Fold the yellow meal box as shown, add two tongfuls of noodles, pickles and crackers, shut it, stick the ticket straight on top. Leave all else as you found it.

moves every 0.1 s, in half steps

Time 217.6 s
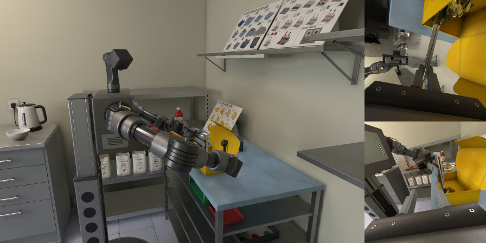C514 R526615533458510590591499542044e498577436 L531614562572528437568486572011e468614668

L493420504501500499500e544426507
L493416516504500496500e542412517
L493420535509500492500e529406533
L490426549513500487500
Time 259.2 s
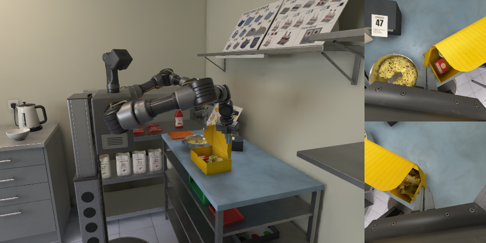C514 R559611562518595526581501441001e519533490 L535612629530595491474499404001e472531678

R473504535503608492500 L503506452501394493500e550486403
R474512528511584480500 L502512462504420479500e540494418
R473520518517560466500 L495520472507446465500e527486425
R476528504519532459500 L487528482510472456500e520492441
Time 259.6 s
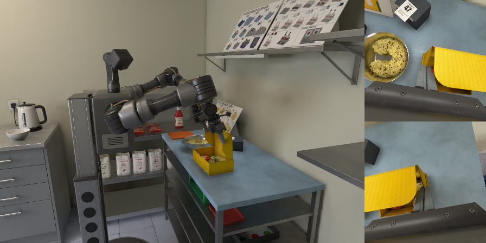C514 R554613568539591514535500406001e520532501 L536613622540591512529500404001e480528660

R480532497517512455500 L487532490513492453500e520504446
R486536494514504455500 L490538496514502455500e525512434
R490538496514504455500e505528554 L492540500514502455500e530518408
R492538497513504459500e498520583 L493540501513502459500e532526387
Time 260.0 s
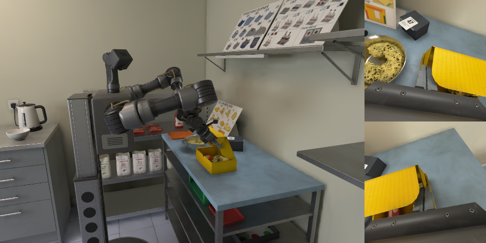C514 R550621567570568520525502403001e521538508 L533620620569569524535498406001e485529646

R494532497512502463500e489518603 L496536501512502463511e528536380
R496518499507500479500e490512575 L499524501506502477500e516528417
R499506501 Le506514466
R499498501500502500500
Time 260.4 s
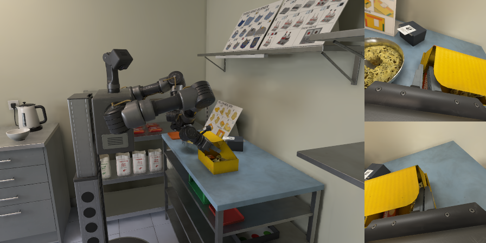C514 R549625567581554523526503403001e520540521 L533625620580554525532496405012e489534629

R500500500 L494496497501500501500
L469476491504504501500e486462455
L445456493506508503500e474438436
L450436524e466424483
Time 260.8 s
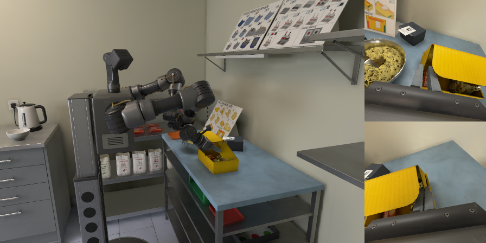C514 R549625567580555523525503403001e520540522 L528621619580554524530499405012e486528622

L477424556504502501540e460410551
L517420554504508507540e448410627
L541422527506522514540e441440688
L541444499508538523530e439480703
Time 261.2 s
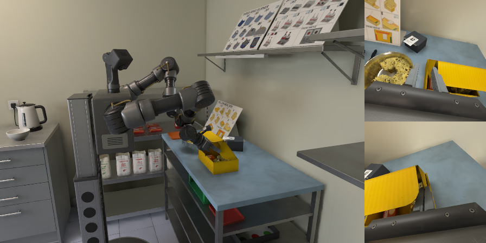C514 R549625567581555522525503403001e520540522 L528606627579558521523503403039e477512643

L526472483510550530500
L517490475511556534500
L516492468514566537500
L519496459517582545500
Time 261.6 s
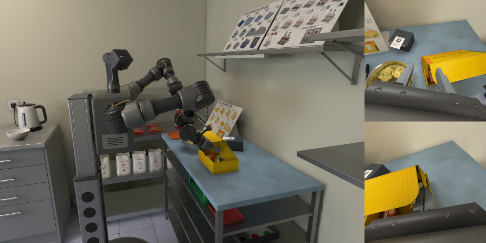C514 R549625567581555522525503403001e520540522 L532602624570571502491512401054e468515671

L520498452518592552500e498510516
L522500451519596557500e526498458
R501500499500500497500 L522500448521598558500e552494401
L522502448521598558500e569500351
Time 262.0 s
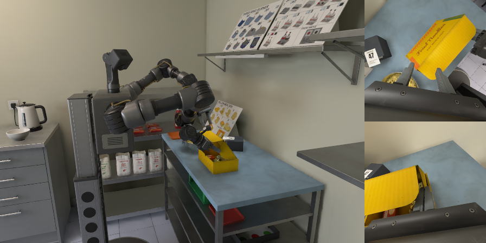C514 R549625567581555522525503403001e520540522 L536602615532593480430509429054e472515665

L519510439517580548500
R501498499501500499500 L520526424510550530500
R500498500501500499511 L518544424504524513500
L510556442
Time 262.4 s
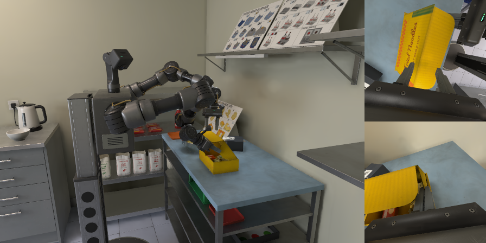C514 R549625567581554523525503403001e520540523 L541607600494598484405490470054e483521635

R483488497499498499500e489474520 L503550466
R455466486496492499500e460430559 L500528486
R458446466494490497488e457408536
R492434441496494499500 L497502500500500500500
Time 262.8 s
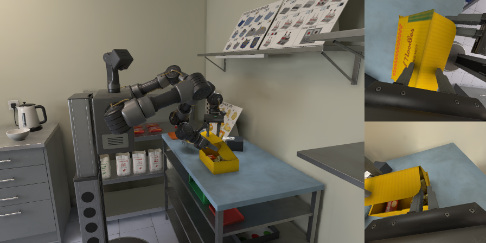C514 R543620564580554525530500404012e514529529 L542613595494598483405489471054e485525632

R523448438493490501500
R531478455486478503500
R530500476482468501500
R524502490480462500500
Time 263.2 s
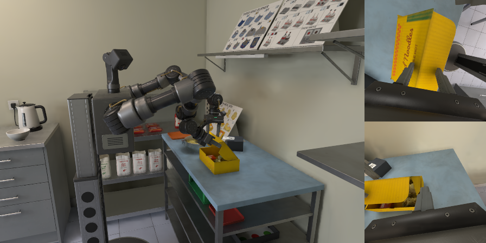C514 R548614554576557530541493409000e518528496 L542614595494599484405489471054e486526632

R520498494480462500500 L496498504
R521500493479458501500
R527506490472448503500e475538387
R537508489467438501500e474526411
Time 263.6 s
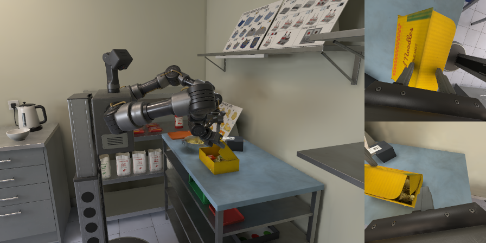C514 R553614553565564540565479427000e516538469 L542613595494598484405490471054e486526632

R542510492466434505500 L499506499501500499508
R554516500467436515500 L490524499503500492500
R564520516474454531500 L486540497504500484511
R569526539490492552500 L489540500506500480500
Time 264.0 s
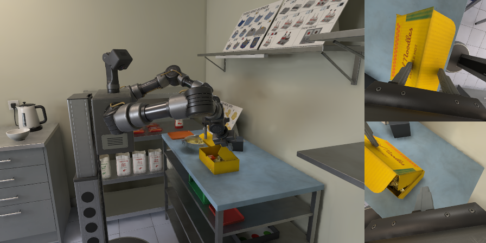C514 R562617552543577547589473462000e515538467 L540616595498599485405494471065e485526635

R570528557502526568500 L493534501506500477500
R562528560505538568500 L496522501503500483500
R551524551505536559500e527530627 L497510500501500493500
R542522546502532551500
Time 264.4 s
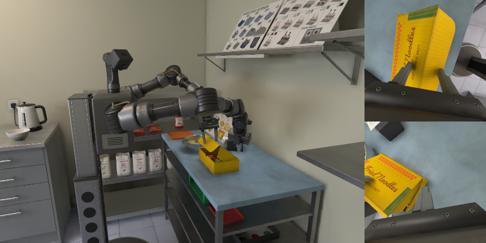C514 R575622563512589544586513450000e523543492 L539622595511599488405507471065e485525638

R539520546504530547500
R526532569503524537500
R511546596503518525500
R489556617
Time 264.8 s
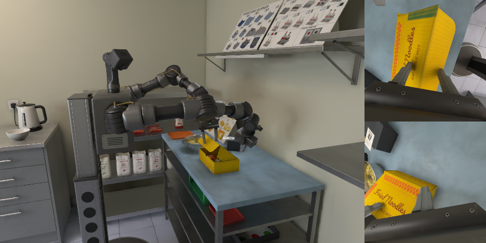C514 R581628574493589546567538436000e523557522 L539622595511599489405507471066e485525638

R475560620500504503500
R462558602
R451556579 L499502499
R463538545 L499512499504500487500
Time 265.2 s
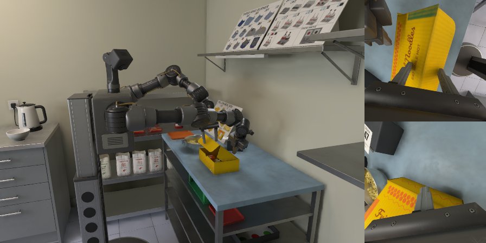C514 R575640597491588546564541435000e517568539 L539622595511599489405507471066e485525638

L499524499509500475496
R499502501 L499528499510500465500
L500524500510500462490
L503520500510500462500
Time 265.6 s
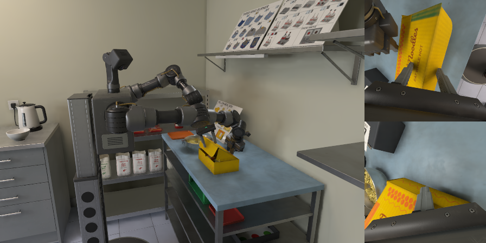C514 R572643601492588546564540434000e517568539 L539627595532595495408529472056e485525638

L504518501512500466496e509518494
L504516501509500472500e510524493
L503514500507500479500e507516490
L500512500504500484500e507516490
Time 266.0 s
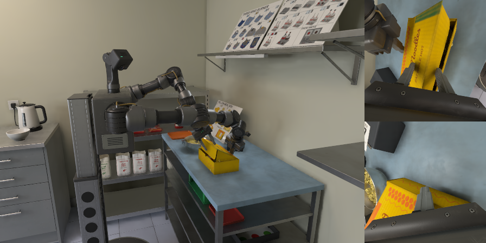C514 R572643601492588546564540434000e517568539 L539630595550586501417549475052e486528636

L497514500503500492500e508520500
L496516499501500499497e507520504
L494518500499500504508
L496514499497500506500
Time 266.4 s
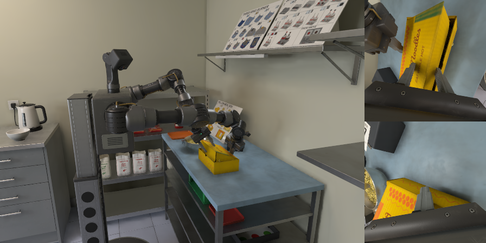C514 R572643601492588546564540435000e517568539 L538633594553585501418552475050e488532637

hold
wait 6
R499500501
hold
hold
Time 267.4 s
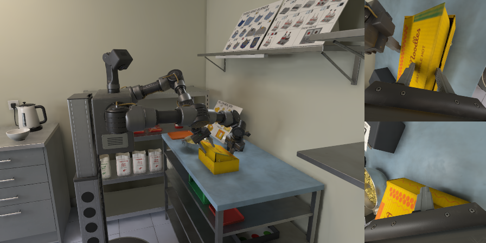C514 R572643601492588546564540434000e517568539 L538634594552586501417550475051e488532637

L492500497496500518497
L480500494488500537503
R500500503 L479504493486500545500
L482512496487500541508
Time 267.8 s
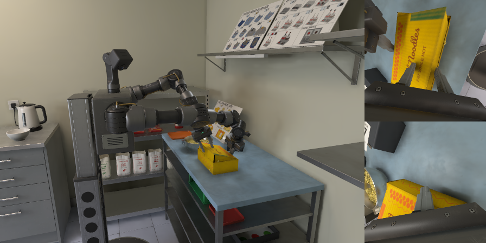C514 R572643601492588546564540435000e517568539 L536634594538593497411535473048e487532641

L487520496490500532500
L490522496493500527500
L493522496494500520500
L496518499496500513500
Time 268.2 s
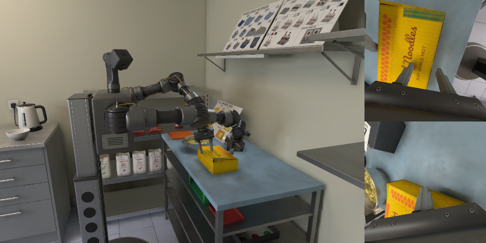C514 R572644601492588546564540435000e517568540 L533637593516598491405513471056e489537641

L497516500
L499514501
L500512500
L500510500
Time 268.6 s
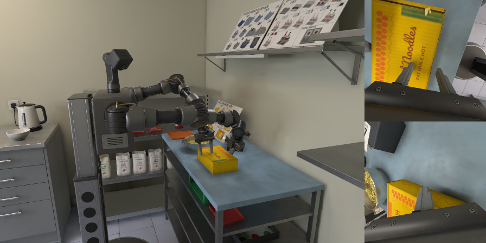C514 R572643601492588546564540435000e517568540 L533640593513599489405509471056e489540641

hold
hold
hold
R510468487 L504468510
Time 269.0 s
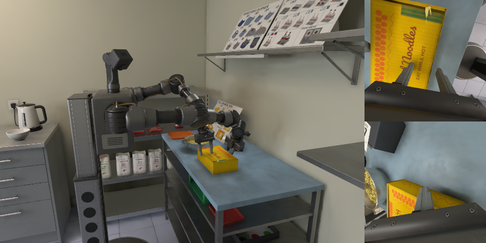C514 R572643601492588546564540435000e517568540 L533641593513599489405509471056e489540641

R519436468 L505434525
R515416438 L490412555
R498422418501496499500 L465416579499498501469e456430577
R489436424507480490500 L467428592493490504500e450444594
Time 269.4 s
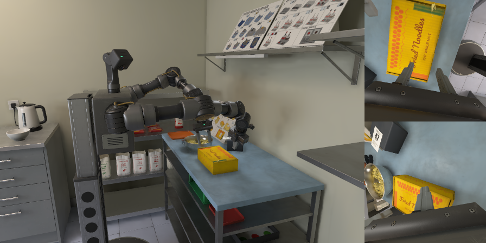C514 R574628588492588547566540436000e522556526 L530624605512599489405509470054e484528651

R482456448513462482500 L482444588484476507500
R479472464517450475500 L504466578470454513500
R479478473517446472500 L521482564457436517500
R478480474519444470500 L534494557452426519500
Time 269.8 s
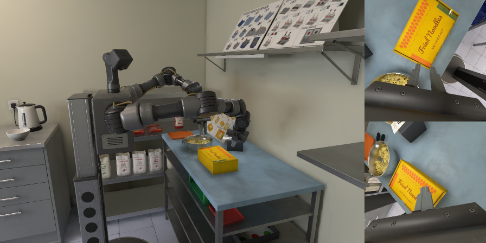C514 R569622581491584554589531468000e524548506 L531618620511595470422490439025e475529672

R476480473519442470500 L539496554450422521500
R476480473520444472500 L539496554452424519500
R476480473520444472500 L541496553450424518500
R475480474519444470500 L541496553450424518500
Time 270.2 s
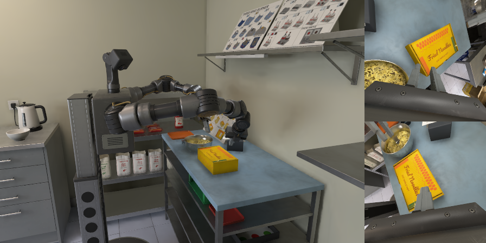C514 R565618575485579560599512509000e523545495 L540617630521582447467455417025e468543689

R478480477517448472500 L542498554449424519500
R485488484511466483500 L541496553450424518500
L541498555452422519500e453564549
R499500499 L541496553452422519500e456560544
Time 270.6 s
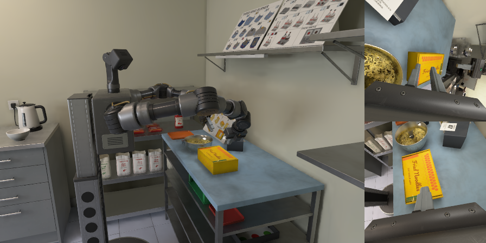C514 R562615573481577561596500529000e522542491 L548616641542567439517428433025e459557701

R500500500500500500500 L539498554450424518500e457558536
L538502553449422519500e459560529
L536506557452426517500e466556522
L542520571465446512500e483544508
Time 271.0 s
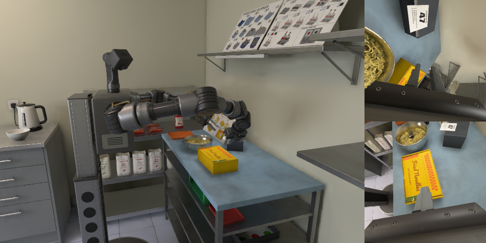C514 R562615573481577561596500529000e522543491 L556617653565554446551417479025e451569706

L546534589482470507500e501528496
L549552601
L543558601
L525540565
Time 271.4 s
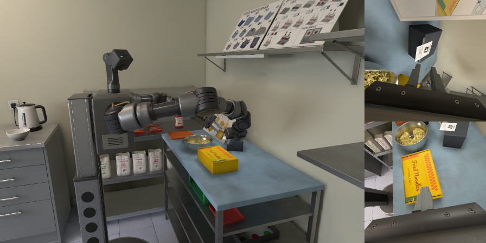C514 R562616573481577561596500529000e522543491 L564626670568553449555417487025e454575704

L508516526
L500500500
L499496499500498500500
hold
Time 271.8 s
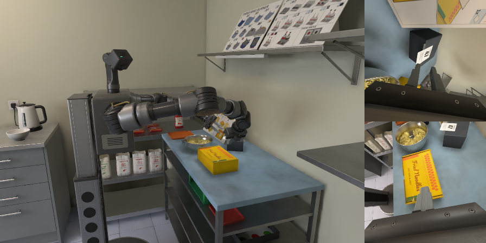C514 R562615573481577562596500529000e522543491 L565628674568553449555417487025e455576703

hold
L511524492501500504506
L523544483501500507500
L528550478501502507500
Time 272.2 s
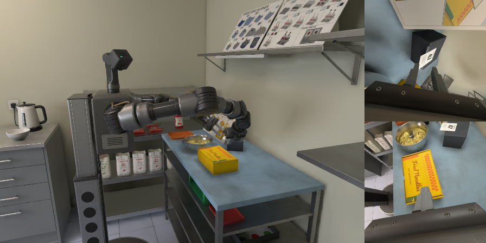C514 R562615573481577561596500529000e522543491 L568634672566555449557419487031e459577700

L528540478501500504500
L526532480
L523524483501500501469
L514508489
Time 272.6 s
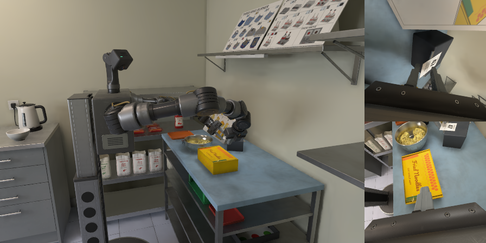C514 R562616573481577561596500529000e522543491 L573640668565557449559420486020e466581692

L506494494
L500484500
L497490503
L499484501
